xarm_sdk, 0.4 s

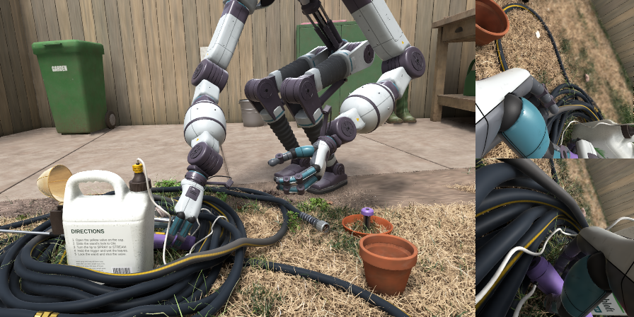R 788 199 51, 39 -27 -88, 61 79 2, 27, tips 21 34 152, 29 82 154, 6 81 154. L 533 357 231, 84 -51 -20, -37 -79 48, 59, tips 22 -18 153, 30 -97 155, 6 -98 154. Camera 1160 1026 494, -57 -79 -23, -80 60 -4
right.set_servo_cartesian([788.4, 198.6, 50.7, 178.5, 28.3, 141.7])
right.set_gripper_position(196)
right.move_thumb(20.6, 33.9, 152.5)
right.move_index(29.3, 81.9, 154.1)
right.move_middle(5.6, 81.4, 153.8)
left.set_servo_cartesian([533.3, 357.5, 230.7, 112.1, -58.6, 39.7])
left.set_gripper_position(418)
left.move_thumb(21.6, -18.4, 153.1)
left.move_index(29.7, -97.0, 154.8)
left.move_middle(6.0, -97.7, 154.3)

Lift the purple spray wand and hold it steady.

right.set_servo_cartesian([788.1, 198.5, 78.9, 178.5, 24.3, 142.0])
right.set_gripper_position(87)
right.move_thumb(24.8, 79.9, 131.8)
right.move_index(29.1, 50.7, 141.2)
right.move_middle(6.4, 65.4, 147.6)
left.set_servo_cartesian([553.0, 342.7, 223.8, 111.9, -58.5, 39.8])
left.set_gripper_position(420)
left.move_thumb(21.8, -18.3, 153.1)
left.move_index(29.7, -97.2, 154.8)
left.move_middle(5.9, -97.6, 154.3)
